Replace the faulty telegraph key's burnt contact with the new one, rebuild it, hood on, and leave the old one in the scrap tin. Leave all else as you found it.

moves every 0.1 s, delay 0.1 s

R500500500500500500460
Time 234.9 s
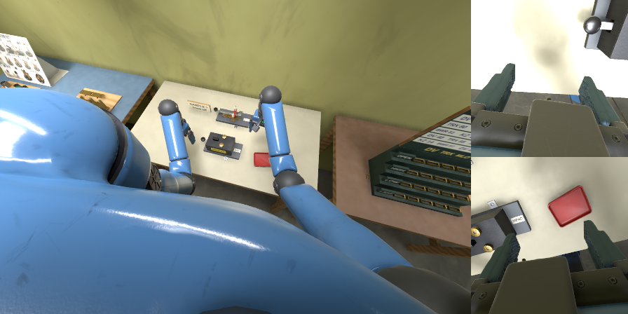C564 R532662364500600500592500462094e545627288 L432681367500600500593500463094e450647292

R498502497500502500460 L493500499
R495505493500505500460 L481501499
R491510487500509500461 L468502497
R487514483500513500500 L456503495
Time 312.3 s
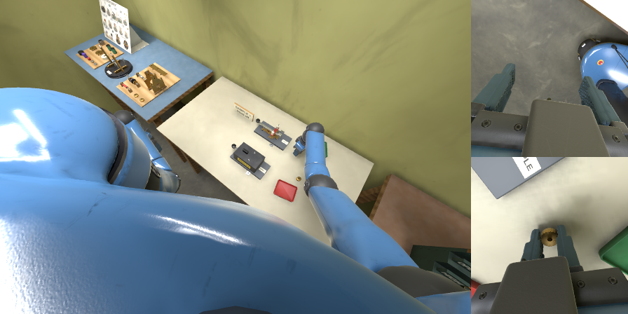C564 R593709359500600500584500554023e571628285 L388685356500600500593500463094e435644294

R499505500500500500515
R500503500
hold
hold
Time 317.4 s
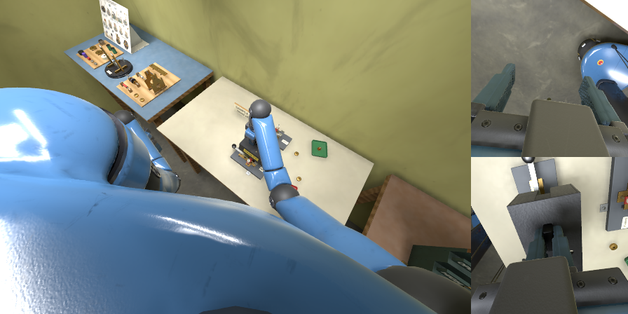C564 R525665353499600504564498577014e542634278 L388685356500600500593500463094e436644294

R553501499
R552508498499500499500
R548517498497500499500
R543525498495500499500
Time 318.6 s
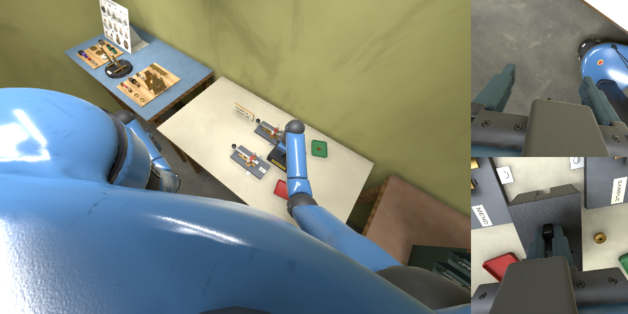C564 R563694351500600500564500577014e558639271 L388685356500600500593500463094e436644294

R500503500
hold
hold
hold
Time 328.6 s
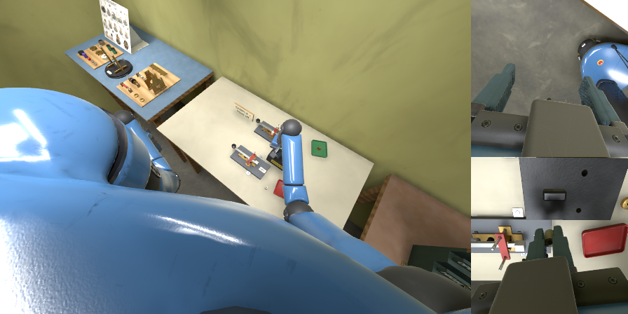C564 R557684343499600500587501450014e556642265 L388685356500600500593500463094e435644294

R551511486500513499500
R550515486500514499500
R548519487500514499500
R545525488500515500500
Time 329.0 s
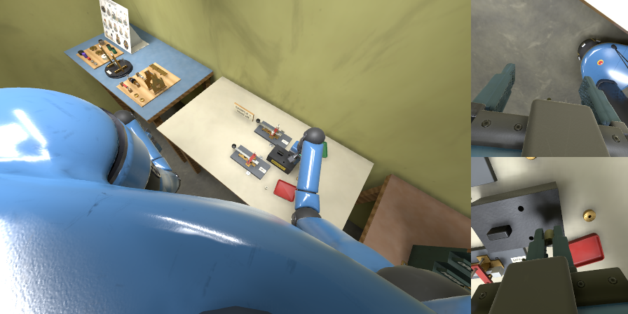C564 R580689337499600500574500433014e562644260 L388685356500600500593500463094e436644294

R539531489500516500500
R527536493500515499500
R515536496500513499500
R506524498500508499500
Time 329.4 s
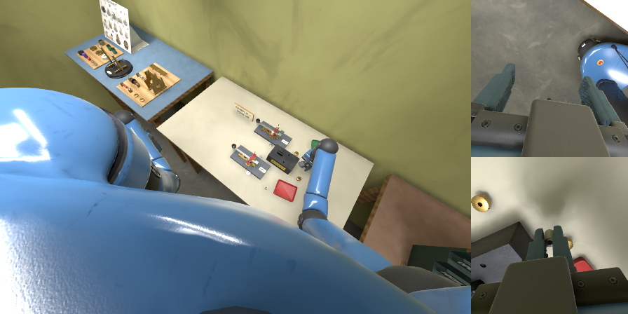C564 R597703332499600500556500417014e567644258 L388685356500600500593500463094e435644294

R501511500
R500506501
R500505500501500500514
R500503500
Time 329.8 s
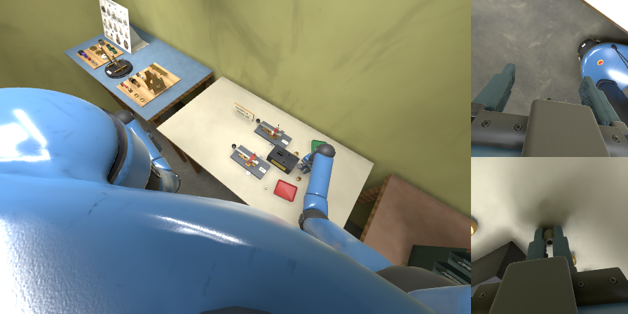C564 R599711332500600499550499414014e568644259 L388685356500600500593500463094e436644294

hold
hold
hold
hold
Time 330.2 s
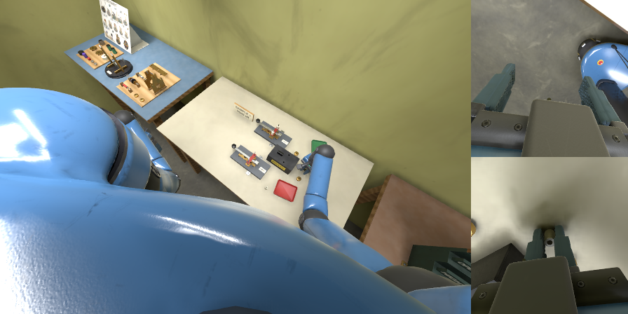C564 R599712332500600500550500414025e568644258 L388685356500600500593500463094e435644294

hold
hold
R500486499
R498471500
R491465501499497500500
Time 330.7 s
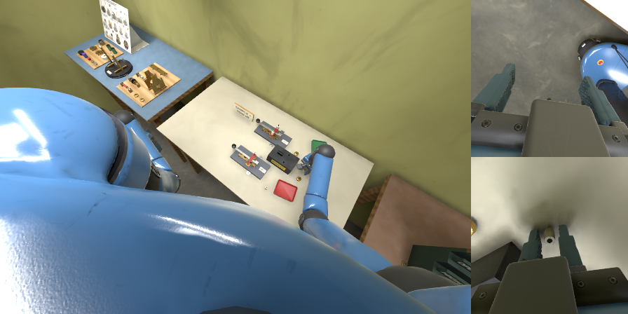C564 R599709332500600500550500414028e567644258 L388685356500600500593500463094e435644294

R482465503499494500500
R470468506500494500500
R461474507500494500500
R456479508500495501500
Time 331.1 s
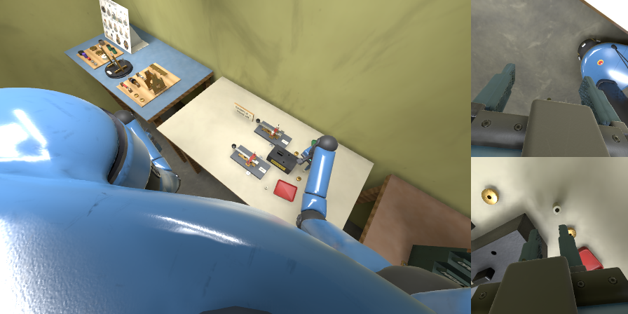C564 R591694333500600500556500417028e565644258 L388685356500600500593500463094e435644294

R454483508500495501500
R453486509500495500500
R453488509500496500500
R453491508499496501500
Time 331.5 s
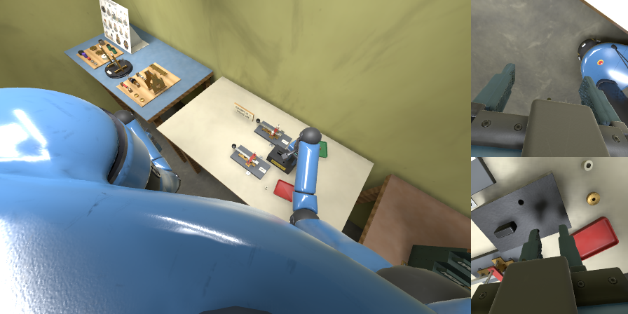C564 R570686337500600500563500422028e559644259 L388685356500600500593500463094e436644294

R452493509500496501500
R451494509500496500500
R451495509500495500500
R452497509500494501500
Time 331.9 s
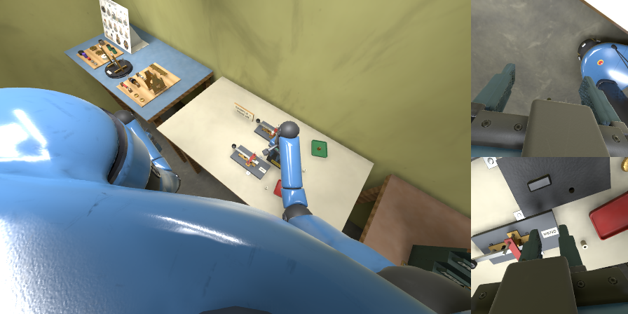C564 R549682341501600500567499426028e553643263 L388685356500600500593500463094e435644294

R453499509500494501500
R457503508500493501500
R464510506500492501500
R480521503
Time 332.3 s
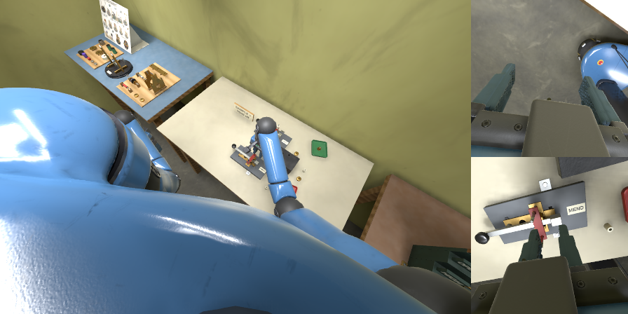C564 R528682345500600500574500433028e546640269 L388685356500600500593500463094e436644294

R494530501
R500532500
R501528500
R501519499
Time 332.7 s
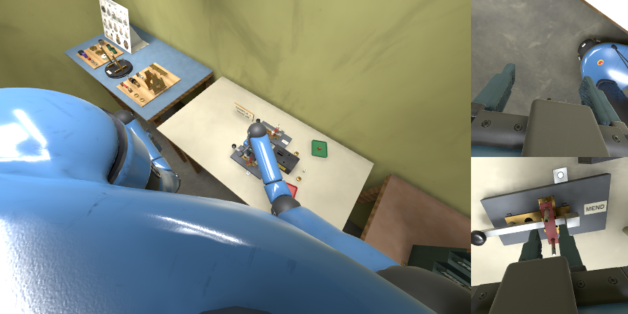C564 R523694346500600499577500436028e544639269 L388685356500600500593500463094e436644294

R500510499
R500504500
hold
hold
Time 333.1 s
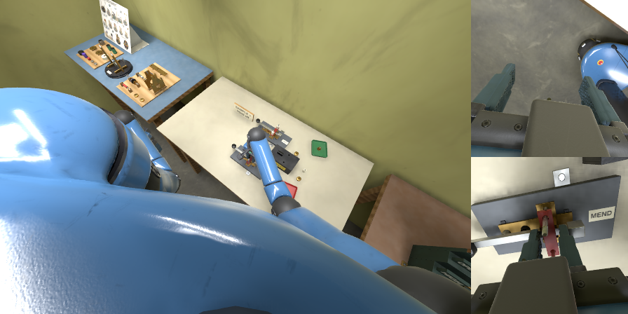C564 R523700346500600499577500436028e544640269 L388685356500600500593500463094e436644294

R500499500500499500472
hold
hold
hold
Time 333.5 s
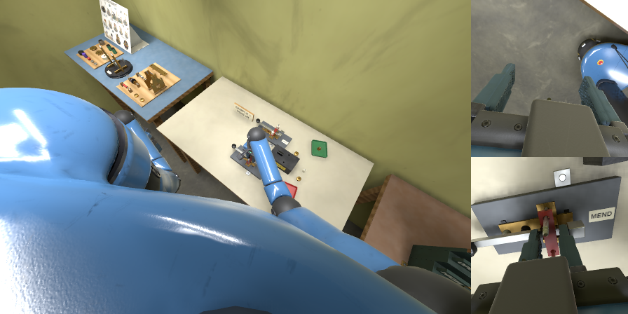C564 R523700346500600499577500437028e544640269 L388685356500600500593500463094e435644294

hold
hold
hold
hold
R500488499
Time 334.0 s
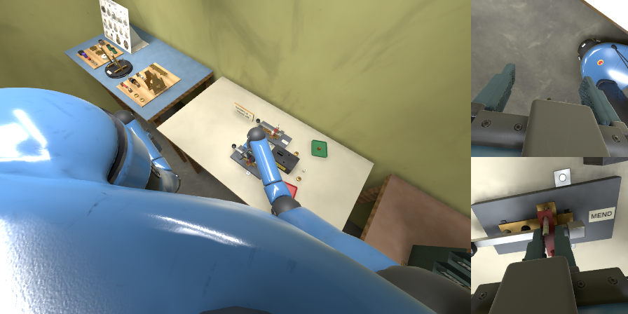C564 R523700346500600499577500437017e544640269 L388685356500600500593500463094e436644294

R500475500
R500469500
R502470497
R508483484
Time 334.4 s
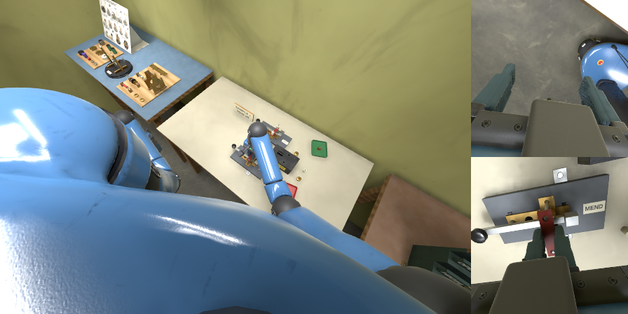C564 R523689346500600500577500437017e544640269 L388685356500600500593500463094e436644294

R514498469
R518507459
R521511455
R521513455
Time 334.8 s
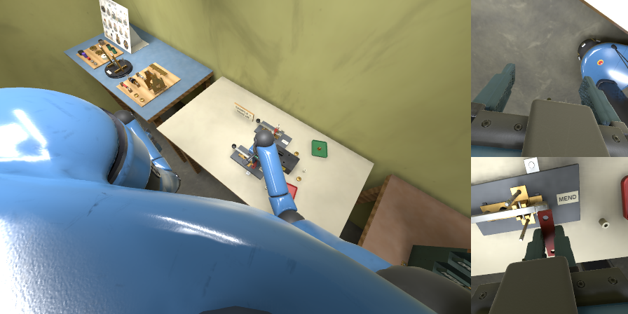C564 R529689331499600500577500437017e548645258 L388685356500600500593500463094e436644294

R520514456
R520515456
R520515456
R520516457
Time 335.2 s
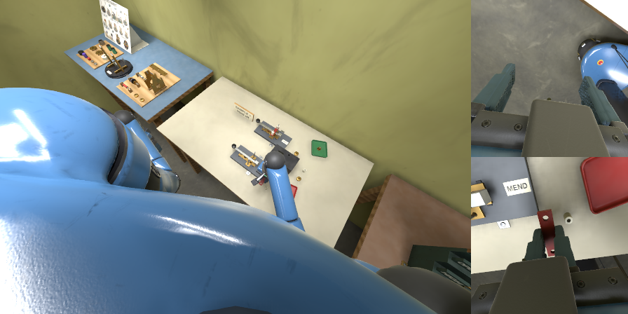C564 R538695312499600500577500437017e553649237 L388685356500600500593500463094e436644294

R521517457
R520518457
R519519458
R516520465
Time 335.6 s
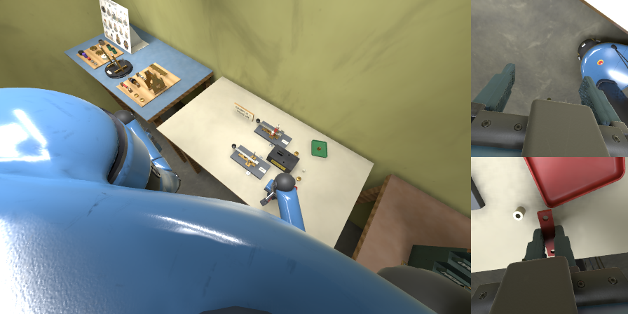C564 R547703292499600500577500437017e557649216 L388685356500600500593500463094e435644294

R512519474
R506514485
R502509496
R500507500
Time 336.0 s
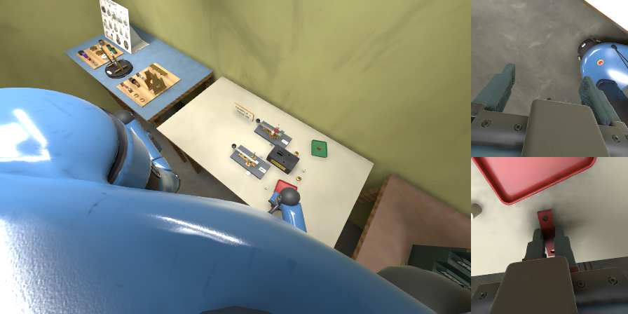C564 R552710283500600500577500437017e557646203 L388685356500600500593500463094e436644295

R500506501500501500514
R500503500
hold
hold
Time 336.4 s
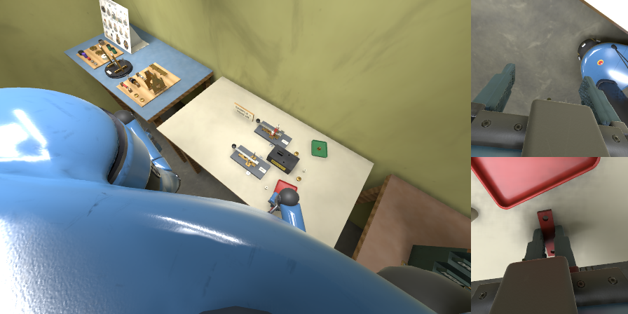C564 R552712283500600500577500436024e557646203 L388685356500600500593500463094e436644294

hold
hold
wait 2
R500494500
R500488500500498500492
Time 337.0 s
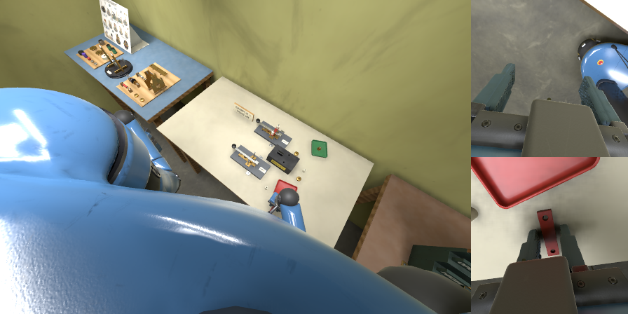C564 R552712283500600500577500436031e557646203 L388685356500600500593500463094e436644294

R499487502500492500500
R497487506500486500500
R494485512500483500500
R491484518500482500500
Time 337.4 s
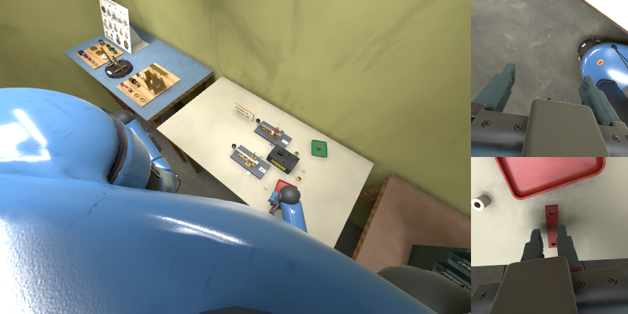C564 R551706285500600500586500448023e557647204 L388685356500600500593500463094e436644294

R488482524500481500500
R485480528500481500500
R483479532500482500500
R482480536500482500500
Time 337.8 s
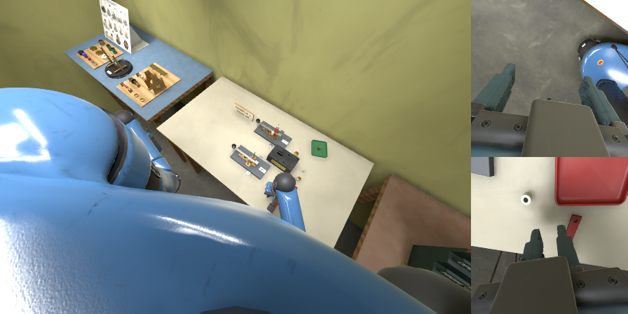C564 R545698296500600500597500475023e557649215 L388685356500600500593500463094e435644294

R480480539500481500500
R479480540500481500500
R478482541500482500500
R478484542500482500500
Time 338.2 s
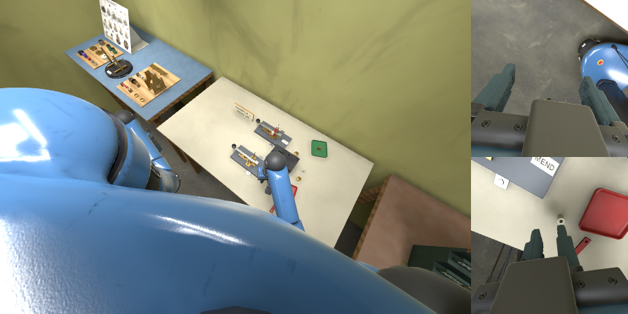C564 R536689313500600500600500504023e554650235 L388685356500600500593500463094e436644294

R479486541500482500500
R479489540500481501500
R480492539500481501500
R481495537501482500500
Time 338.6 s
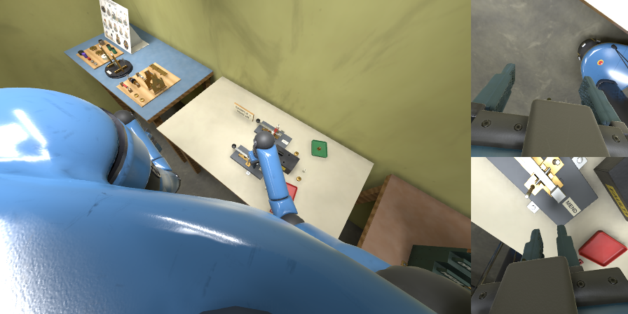C564 R526683332500600499595500533023e548645255 L388685356500600500593500463094e436644294

R483500533501482500500
R485505529500481500500
R487510524500481500500
R490515519501482501500
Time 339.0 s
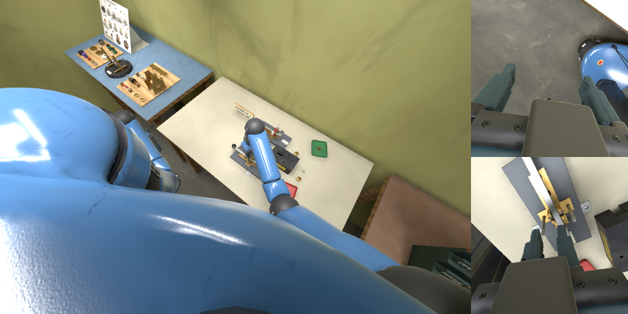C564 R519684346501600499581500558023e542639270 L388685356500600500593500463094e436644294

R494520512501483501500
R497523507501484500500
R498523503501490500500
R499521501
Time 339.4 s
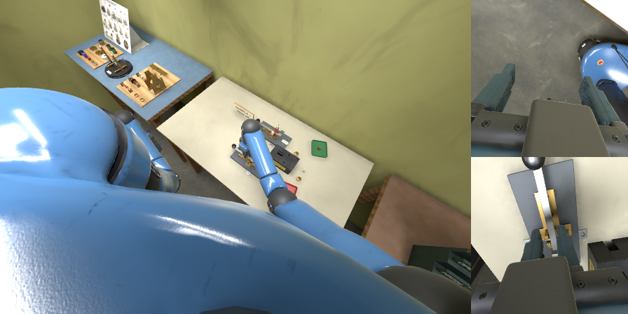C564 R516694351500600500564500577023e540636275 L388685356500600500593500463094e436644294

R500518500
R500514500
R500510499
R500507499
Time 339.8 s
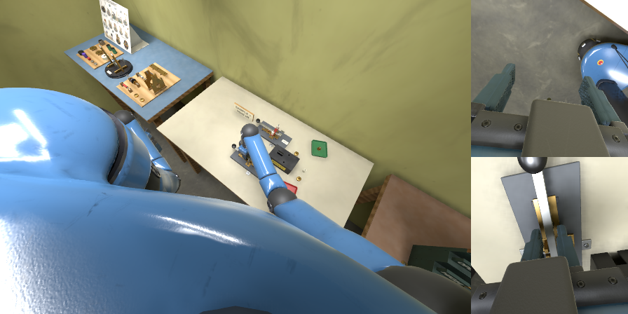C564 R516701351500600500563500577023e540635275 L388685356500600500593500463094e436644294

hold
R501501500
R501500500500500500477
hold
hold
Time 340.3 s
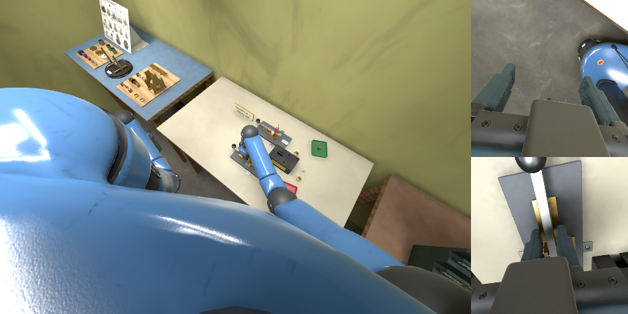C564 R516703351500600500563500577023e540636275 L388685356500600500593500463094e436644294

hold
hold
hold
hold
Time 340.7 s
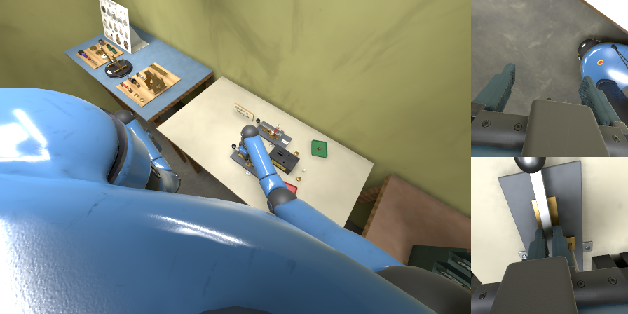C564 R516703351500600500563500577012e540635275 L388685356500600500593500463094e436644294

hold
R500491500
R500481500
R499476500
R500474499
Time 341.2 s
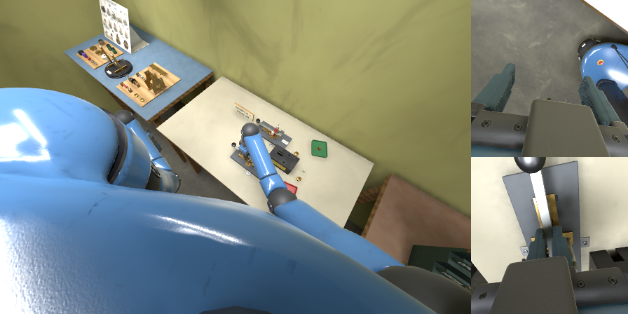C564 R516698351500600500563500577012e540636275 L388685356500600500593500463094e436644294

R500473500
R500475498
R499482484
R498490468
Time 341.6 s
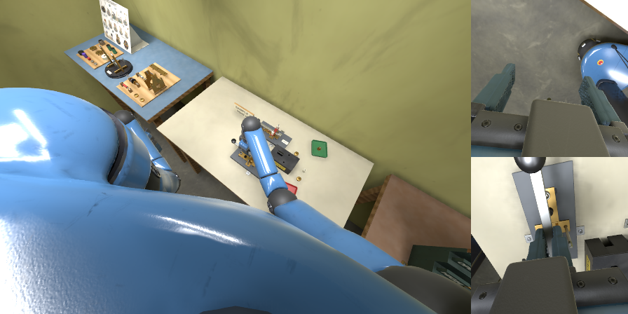C564 R516687350500600500563500577012e540636275 L388685356500600500593500463094e436644294

R497500457
R497508451
R497516450
R497522453
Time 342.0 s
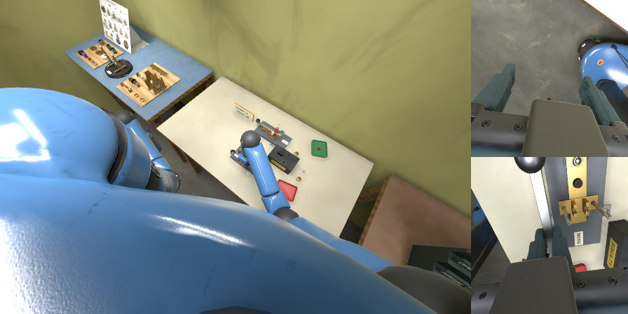C564 R515688331500600501563499577012e543643260 L388685356500600500593500463094e436644294

R498529459
R498534466
R499536476
R500533487
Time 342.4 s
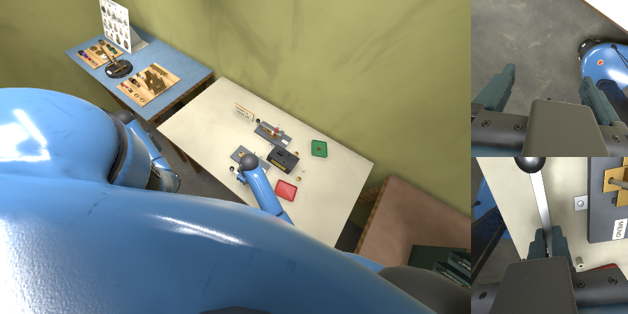C564 R514702313500600500563500577012e548648243 L388685356500600500593500463094e435644294

R499522494
R499511499
R500506500
R500505500500500500514
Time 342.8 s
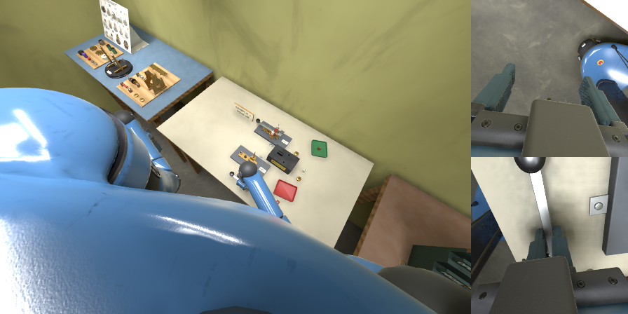C564 R514711311500600500563500577012e549649240 L388685356500600500593500463094e436644294

R500503500
hold
hold
hold
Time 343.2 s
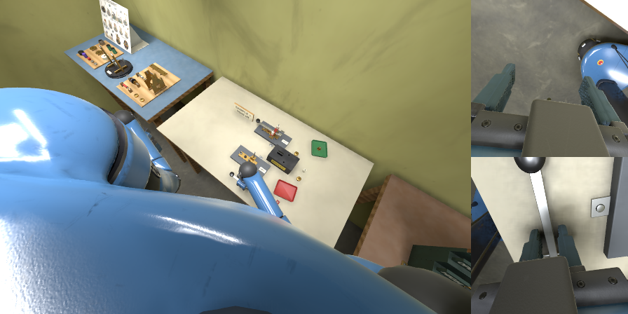C564 R514712311500600500563500577026e549649240 L388685356500600500593500463094e436644294

hold
R500491500
R500482500500502500509
R501482501500508500500
R501487502500514500500
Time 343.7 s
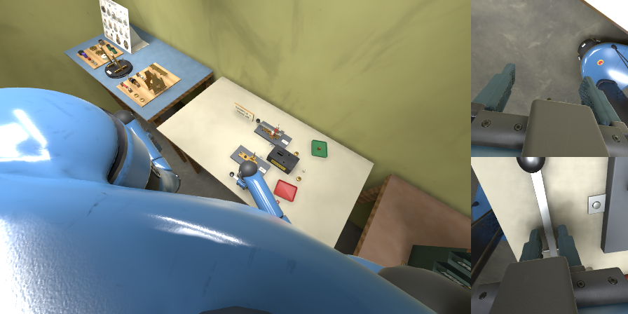C564 R514708311500600500564500577026e549649240 L388685356500600500593500463094e436644294

R501487506500517500500
R502486509500518500500
R503485512500519500500
R504485514500519500500
